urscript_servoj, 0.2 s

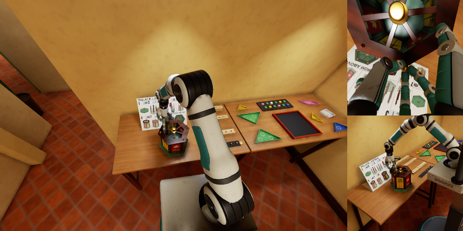R joints -16 44 92 0 44 -48, 622 164 1052, 0 0 -100, 44 90 0, 10, tips 0 -12 146, 90 -29 145, 7 10 147, -8 11 146, -100 -32 140. Torso joints 873. Base. Camera 20 178 1816, 64 -9 -76, -13 -99 0
servoj([-0.2833, 0.7669, 1.6042, -0.0015, 0.7674, -0.8359])
rq_move(239)
set_thumb([0.000, -0.012, 0.146])
set_index([0.090, -0.029, 0.145])
set_middle([0.007, 0.010, 0.147])
set_ring([-0.008, 0.011, 0.146])
set_little([-0.100, -0.032, 0.140])
set_torso([0.873])
set_base([0.000, 0.000, 0.0000])

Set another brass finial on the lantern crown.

servoj([-0.2811, 0.7657, 1.6064, -0.0014, 0.7662, -0.8382])
rq_move(255)
set_thumb([0.000, 0.009, 0.131])
set_index([0.089, -0.029, 0.145])
set_middle([-0.006, -0.008, 0.132])
set_ring([0.005, -0.006, 0.132])
set_base([0.000, 0.000, -0.0001])
